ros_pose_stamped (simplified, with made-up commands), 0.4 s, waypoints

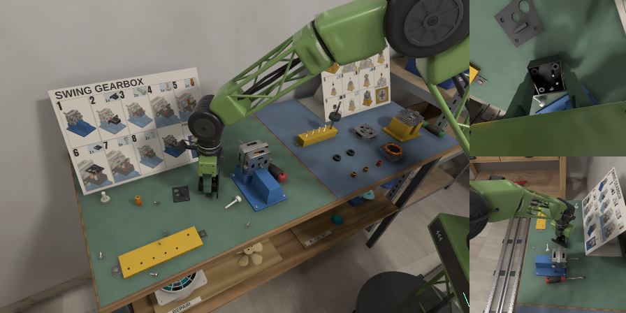R 921 -37 30, 0 0 -100, 17 -99 0, 48. Base. Camera 794 536 680, 7 -74 -67, -98 -16 8
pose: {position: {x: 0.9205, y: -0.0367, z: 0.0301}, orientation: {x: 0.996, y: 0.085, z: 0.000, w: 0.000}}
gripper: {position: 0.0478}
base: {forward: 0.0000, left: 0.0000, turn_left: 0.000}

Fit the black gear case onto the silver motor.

pose: {position: {x: 0.9205, y: -0.0367, z: 0.0455}, orientation: {x: 0.996, y: 0.086, z: 0.000, w: 0.000}}
gripper: {position: 0.0382}
